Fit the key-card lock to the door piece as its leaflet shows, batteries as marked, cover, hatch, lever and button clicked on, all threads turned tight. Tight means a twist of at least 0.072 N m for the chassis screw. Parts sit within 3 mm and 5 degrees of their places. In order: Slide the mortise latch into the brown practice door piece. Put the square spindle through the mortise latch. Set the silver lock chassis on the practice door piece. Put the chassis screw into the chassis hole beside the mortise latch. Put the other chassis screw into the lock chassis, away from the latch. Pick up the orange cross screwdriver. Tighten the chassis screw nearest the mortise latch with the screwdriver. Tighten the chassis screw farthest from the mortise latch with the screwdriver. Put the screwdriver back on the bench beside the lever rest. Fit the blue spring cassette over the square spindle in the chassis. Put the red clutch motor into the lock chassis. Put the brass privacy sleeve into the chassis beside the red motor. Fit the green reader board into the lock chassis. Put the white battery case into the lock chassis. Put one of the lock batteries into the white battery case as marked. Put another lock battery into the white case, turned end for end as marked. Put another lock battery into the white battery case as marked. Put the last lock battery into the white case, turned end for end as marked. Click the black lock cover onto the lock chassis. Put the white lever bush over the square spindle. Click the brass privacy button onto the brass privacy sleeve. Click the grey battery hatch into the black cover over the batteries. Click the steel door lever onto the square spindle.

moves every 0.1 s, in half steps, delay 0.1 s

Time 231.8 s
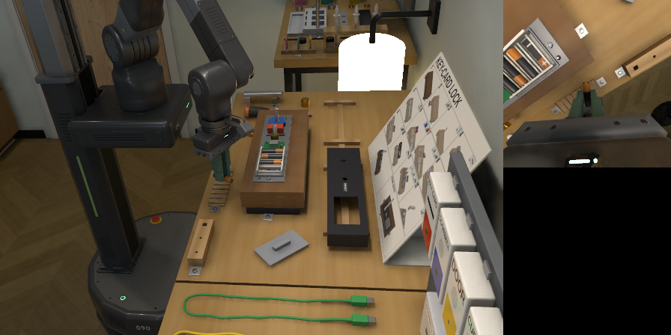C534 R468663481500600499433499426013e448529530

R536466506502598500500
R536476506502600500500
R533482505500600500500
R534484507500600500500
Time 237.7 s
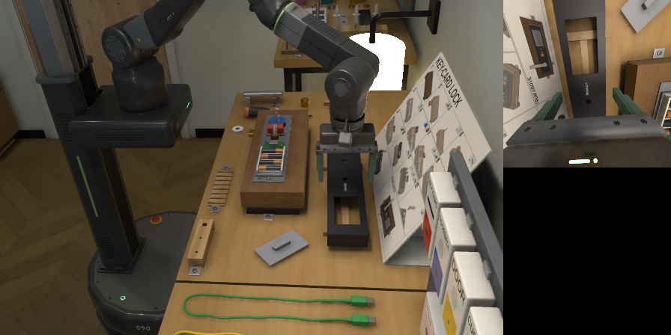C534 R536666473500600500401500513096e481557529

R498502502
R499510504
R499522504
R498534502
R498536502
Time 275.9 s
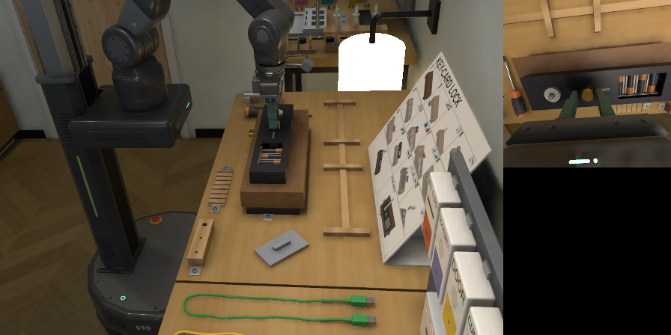C534 R499655521500600500486500401035e456522558

R498508500
hold
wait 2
R498498502500500500482
hold
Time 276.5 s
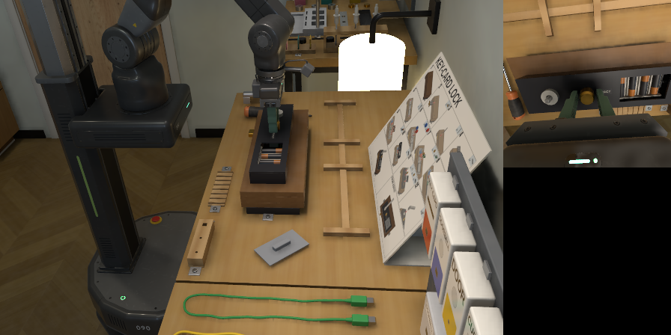C534 R499656520500600500486500401035e458523557

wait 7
R498494502
hold
hold
R498496502
R498498502
R498500502
hold
hold
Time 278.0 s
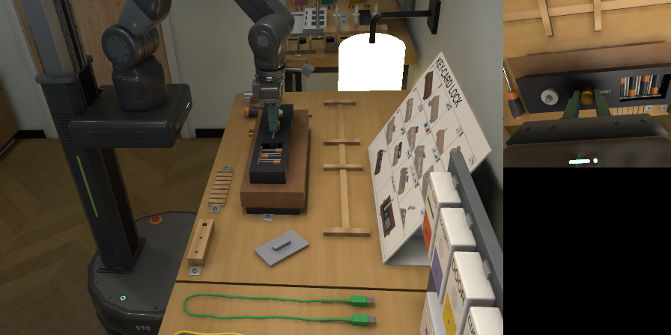C534 R499656520500600500487500401026e458523557

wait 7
R498500502500500500510
R498500502500500500509
hold
hold
hold
hold
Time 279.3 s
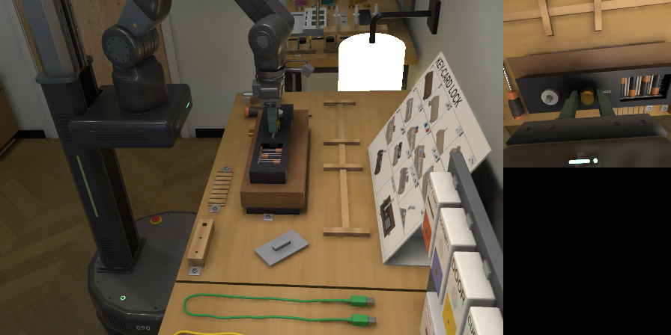C534 R499657521500600500487500401035e458523557

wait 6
R498490500
R498482500
R498476500
R500474500
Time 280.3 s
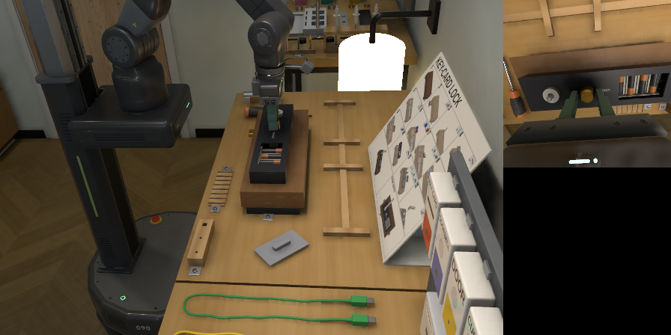C534 R499654520500600500487500401035e457522557

R499476496500498500500
R498482490500496500493
R497484468500492500500
R496484442500486500500
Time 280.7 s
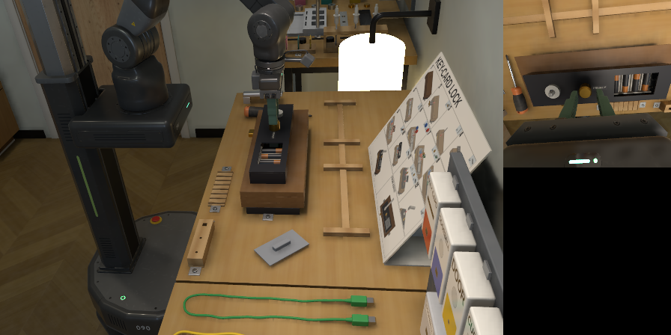C534 R499650519500600500489500401033e454521558

R497490411500478500500
R498500393500472500500
R498508381500470500500
R498512377498470500500
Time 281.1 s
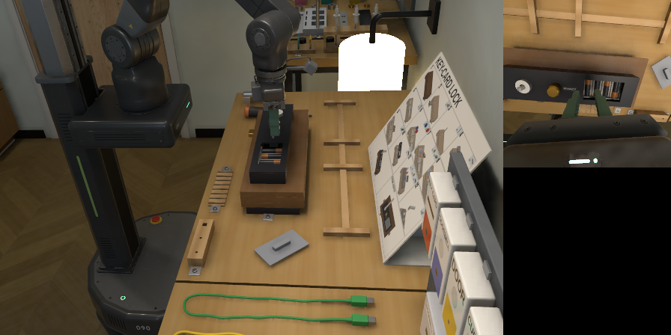C534 R499649502500600501503501400028e454524549

R496512377498470498500
R496514381498470498500
R497522383498470500500
R497532387498470500500
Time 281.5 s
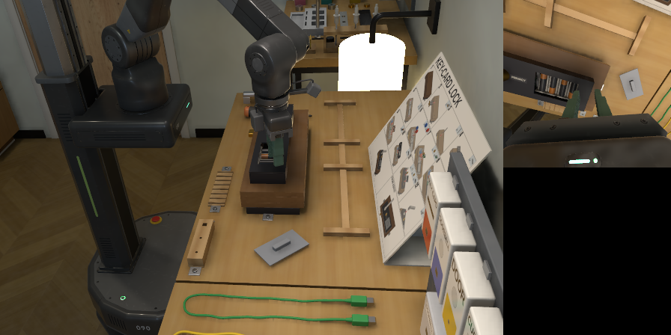C534 R498652473500600501528501404028e458532533

R498546391498472500500
R497556397498474500500
R497560409498478498500
R497556423500480498500
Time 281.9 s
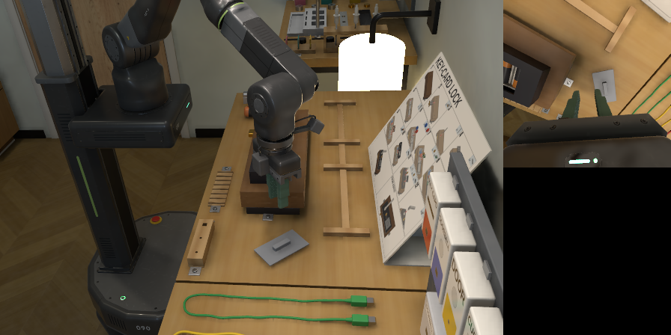C534 R498661452499600501545501411028e462547517

R499540445500486500500
R498524466498492500500
R500510486498496498500
R499502496
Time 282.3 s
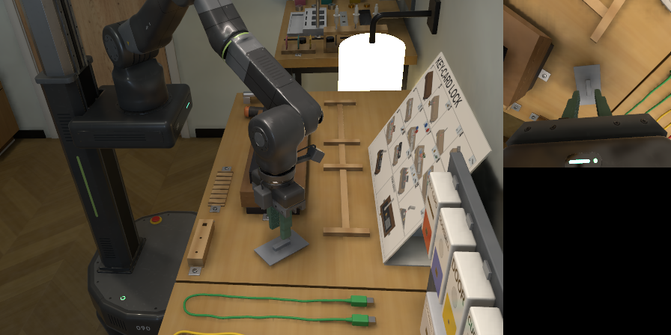C534 R497671438500600500554501416028e464559508

hold
hold
R498506502
R498518502
R498530502
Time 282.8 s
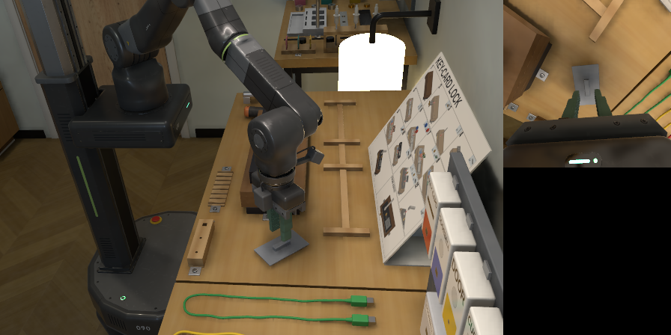C534 R497672438500600500555500416028e464560507

R500536502
R500528502
R498516502
R498504502
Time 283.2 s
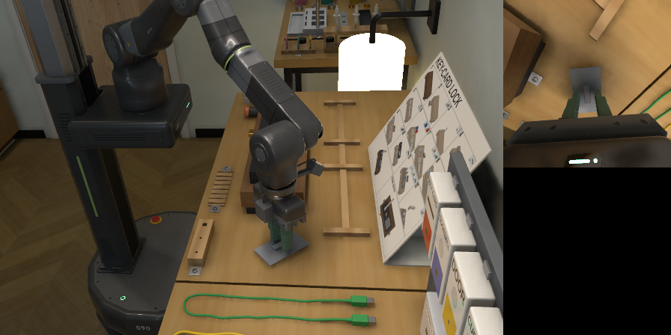C534 R498679438500600500555500416028e465564505

hold
hold
R498498502500500500472
hold
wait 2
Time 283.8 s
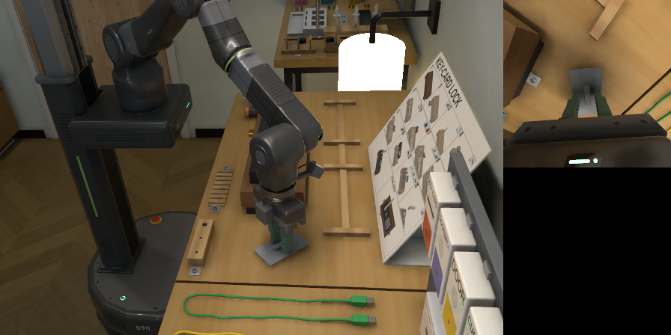C534 R498680438500600500555500416028e465565505

hold
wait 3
R498494500
R498486502
R498466512498496500500
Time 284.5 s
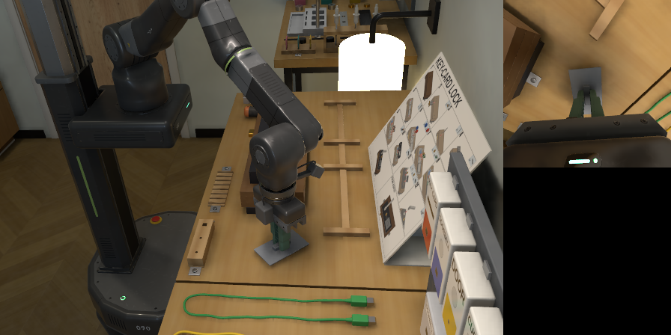C534 R497679438500600500555500416011e465565505

R498446525498490500500
R497424543500482500500
R496412560502474500500
R496412576500466500500
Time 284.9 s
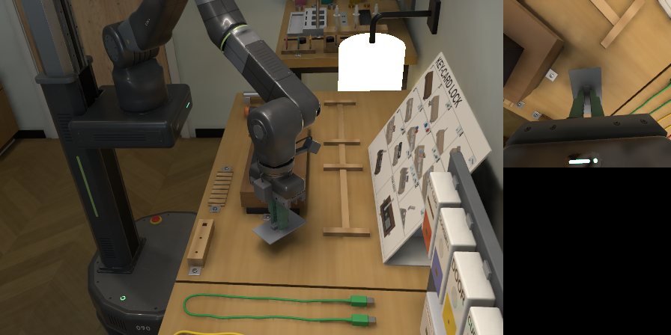C534 R497667444500600500563500422011e463556510

R494422588500460500500
R493444603500454502500
R492466613502450502500
R494486621502446500500
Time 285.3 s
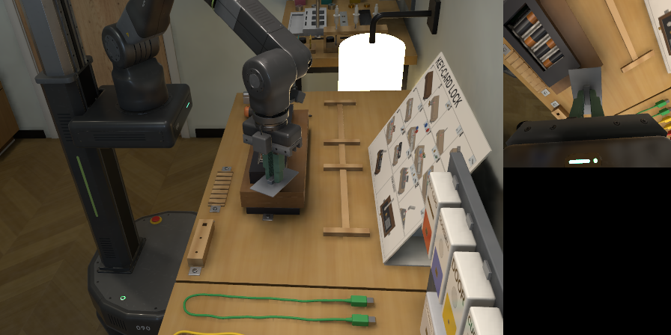C534 R496653464500600500583500445011e459539525

R492496621502446500500
R491502607500454500500
R494506586500464500500
R497508553502476500500
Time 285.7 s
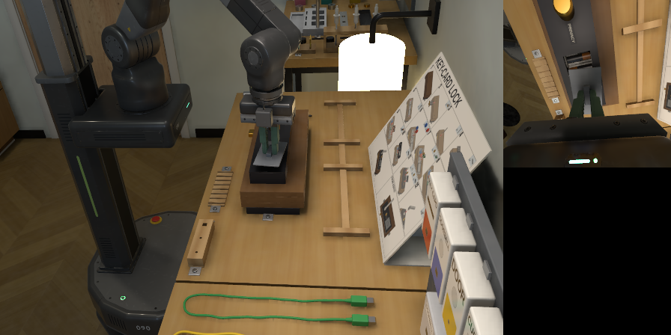C534 R495652487500600500598500478011e456529539

R499508529502488500500
R498506511500496500500
hold
hold
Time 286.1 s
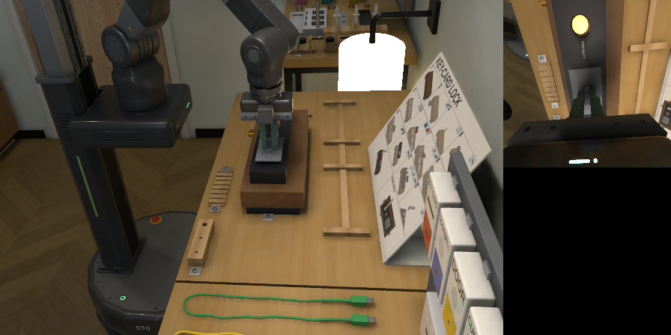C534 R495654493500600500599500487011e456527542

hold
R498500502
R499502504
R499506504
R498508502
R498508500
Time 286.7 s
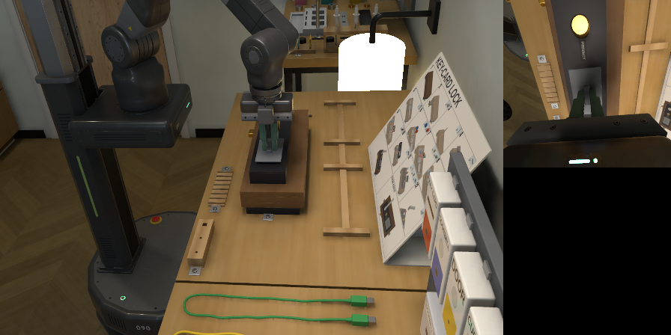C534 R495655493500600500599500486011e457528542

R498506502
R498502502
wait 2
R498506502
R498510502
R498512502
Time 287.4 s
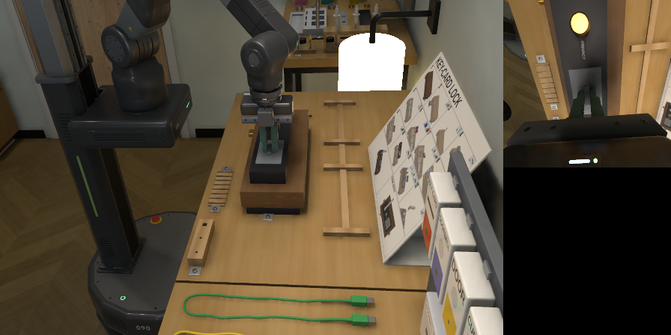C534 R495656493500600500599500486011e457528541

R498516502
R498518502
R498520502
hold
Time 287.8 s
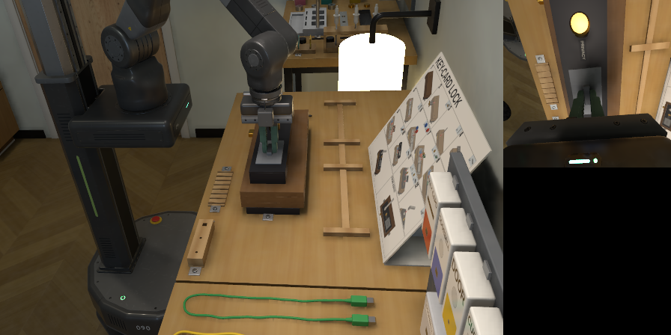C534 R495656493500600500599500487011e458528541

hold
R498514502
R498508502
R498504502
R498500502
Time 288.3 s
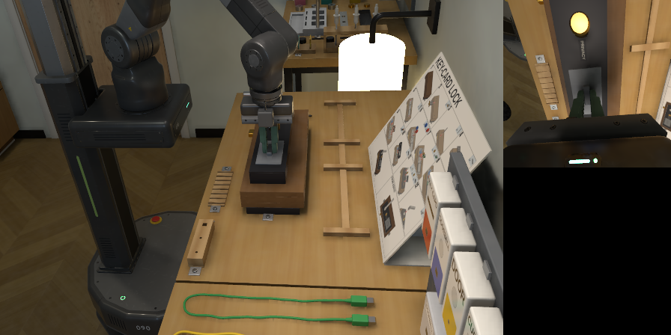C534 R495656493500600500599500486011e458528541

hold
R498498502
hold
hold
R498498502500500500510
R498498502500500500509
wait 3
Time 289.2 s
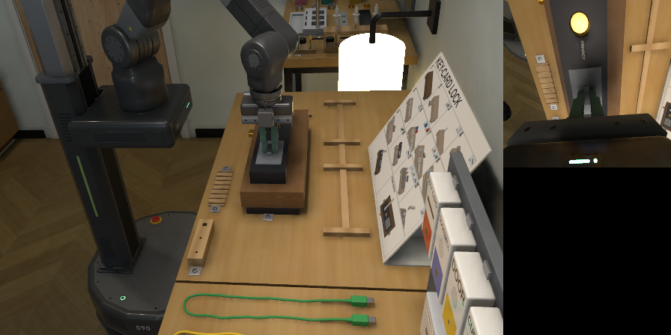C534 R495656493500600500599500486011e457528541

hold
R498496502
R498492502
R498488502
R498486502
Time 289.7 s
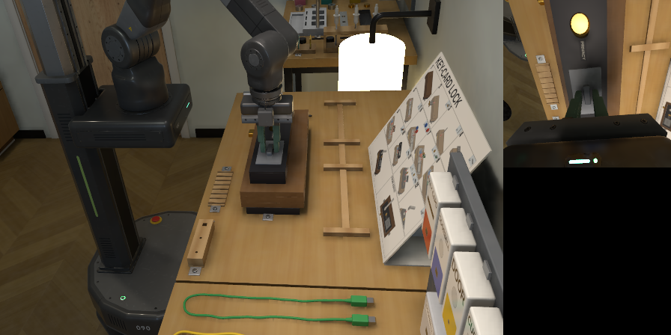C534 R495656493500600500599500486020e457528542

R499484504500502500500
R497484507500504500500
R496480523500508500518
R492476550500518500500
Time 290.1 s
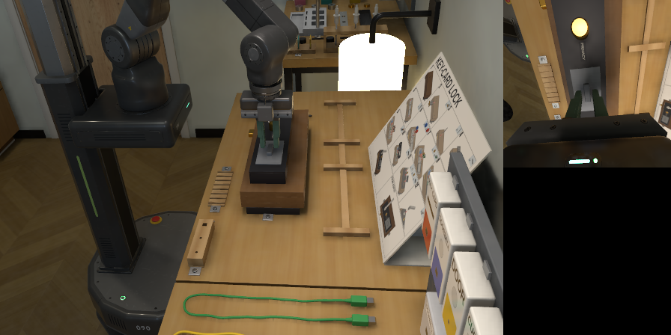C534 R495653493500600500599500485020e456526543

R489476579500530500500
R485482606500540500500
R484490620500546500500
R481494627500548500500
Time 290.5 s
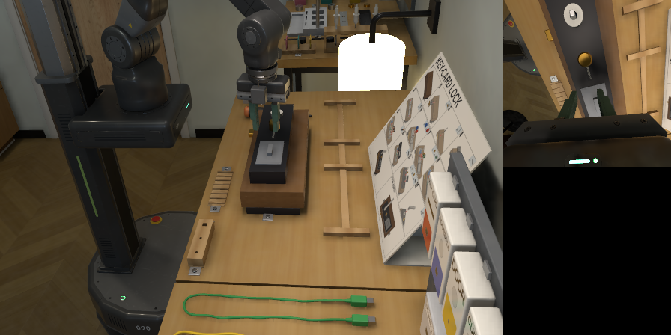C534 R494649505500600500595500469037e451521553

R481498629500550500500
R483504629500550500500
R483510627502550500500
R483518627502550500500
